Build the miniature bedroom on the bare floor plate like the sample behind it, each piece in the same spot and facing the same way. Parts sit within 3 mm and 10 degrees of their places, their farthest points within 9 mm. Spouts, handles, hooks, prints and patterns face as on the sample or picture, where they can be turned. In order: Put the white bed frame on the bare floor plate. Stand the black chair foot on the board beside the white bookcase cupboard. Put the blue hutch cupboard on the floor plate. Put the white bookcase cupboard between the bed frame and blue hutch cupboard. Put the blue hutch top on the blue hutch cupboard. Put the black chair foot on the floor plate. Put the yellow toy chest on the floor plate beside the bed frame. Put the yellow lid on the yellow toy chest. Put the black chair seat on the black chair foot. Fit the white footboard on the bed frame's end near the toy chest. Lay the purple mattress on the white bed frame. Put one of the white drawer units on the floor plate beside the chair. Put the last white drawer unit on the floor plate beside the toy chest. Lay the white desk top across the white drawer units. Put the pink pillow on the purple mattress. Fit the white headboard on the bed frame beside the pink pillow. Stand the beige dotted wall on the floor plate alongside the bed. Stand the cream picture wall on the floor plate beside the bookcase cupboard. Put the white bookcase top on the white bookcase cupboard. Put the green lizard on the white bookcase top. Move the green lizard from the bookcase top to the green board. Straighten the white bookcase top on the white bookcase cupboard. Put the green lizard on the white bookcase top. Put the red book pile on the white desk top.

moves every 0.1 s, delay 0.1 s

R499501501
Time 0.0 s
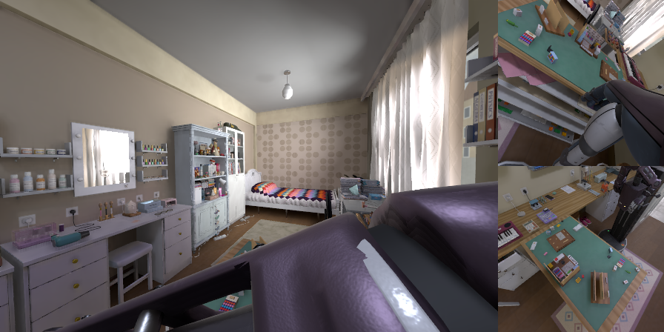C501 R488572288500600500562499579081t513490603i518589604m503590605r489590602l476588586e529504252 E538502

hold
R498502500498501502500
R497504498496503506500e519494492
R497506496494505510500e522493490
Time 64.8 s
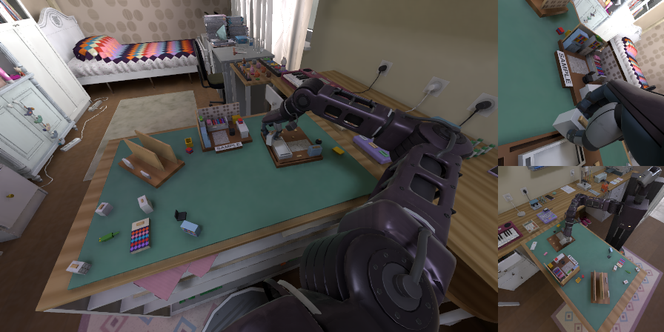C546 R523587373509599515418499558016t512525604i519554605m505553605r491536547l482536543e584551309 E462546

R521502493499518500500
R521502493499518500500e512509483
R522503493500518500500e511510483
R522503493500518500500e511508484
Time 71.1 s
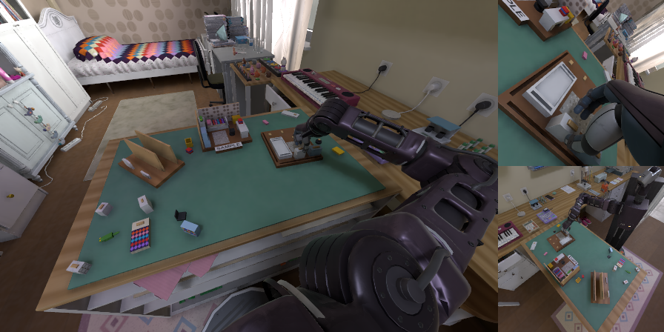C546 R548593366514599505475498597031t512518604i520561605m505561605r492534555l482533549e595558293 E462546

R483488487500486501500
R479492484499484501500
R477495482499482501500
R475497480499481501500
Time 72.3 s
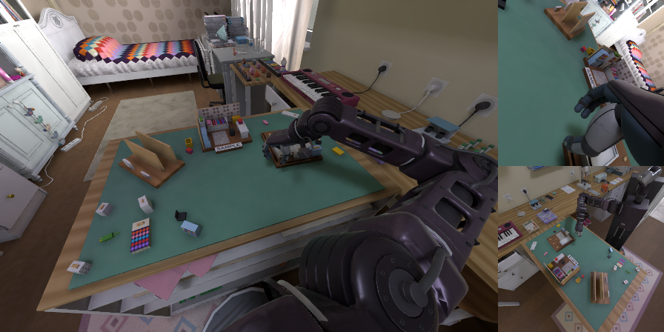C546 R522588345505599510414499550034t512516604i520563605m505563605r492534555l482533550e594557295 E462546

R475501481499481501500
R476502481499481501500
R476502481498481500500
R475501481498481500500
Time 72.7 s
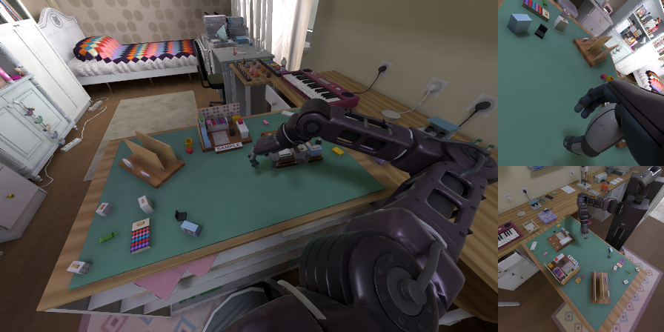C546 R512589337501600509403499524034t512516604i520563605m505563605r492534555l482533550e591555300 E462546

R475501481498481500500
R475501481499481500500
R476501481499481500500
R476501481498481499500
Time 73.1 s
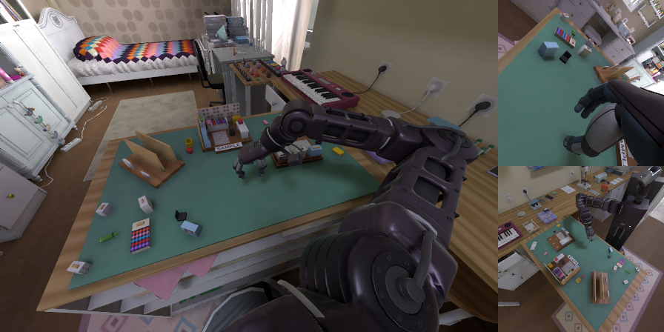C546 R501589328499600507400499492034t512516604i520563605m505563605r492534555l482533550e584551309 E462546

R475502481498481499500
R475502481499481500500
R476501481499481500500
R476501481499481499500
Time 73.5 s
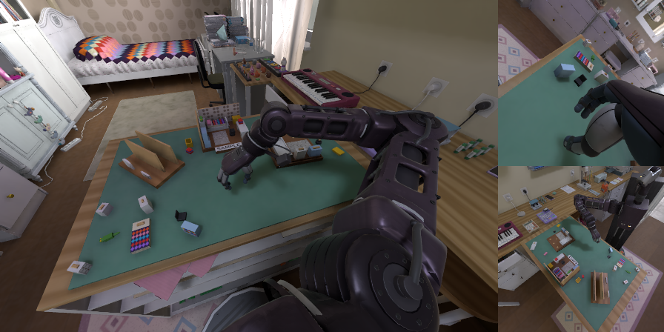C546 R492589321498600505405499468034t512516604i520563605m505563605r492534555l482533550e577548315 E462546

R475502481499482499500
R475501480499481499500e482493511
R476501480499481499500
R476501481499482499500
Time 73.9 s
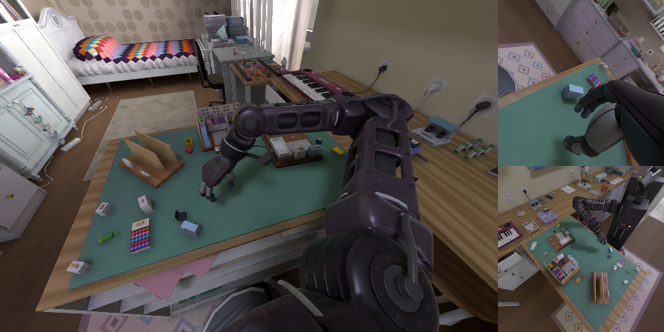C546 R482588313498600503418500442034t512516604i520563605m505563605r492534555l482533550e564543324 E462546

R476501481499481499500
R476502481499481499500
R476503481499482500500
R477504481499482499500
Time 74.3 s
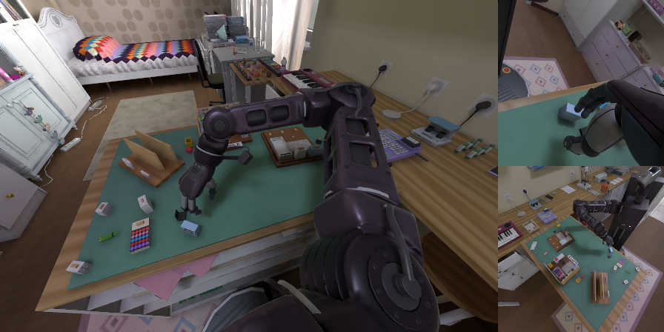C546 R471589305499600501440500420034t512516604i520563605m505563605r492534555l482533550e544540331 E462546

R478507482499482499500e478503505
R480510484499483499500e479503503
R486516489500488500500e490510502
R492519493500493500500e502514502
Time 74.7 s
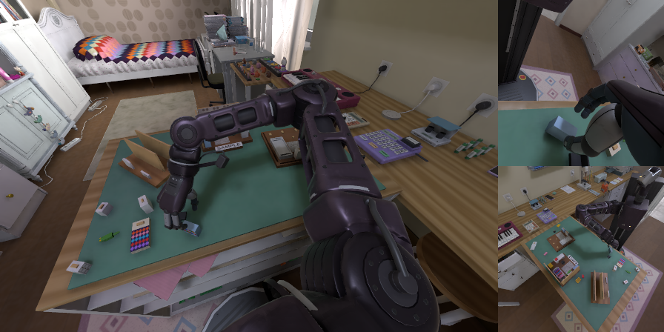C546 R463593299500600500460500408034t512516604i520563605m505563605r492534555l482533550e530541333 E462546

R497513496
hold
hold
R499501499
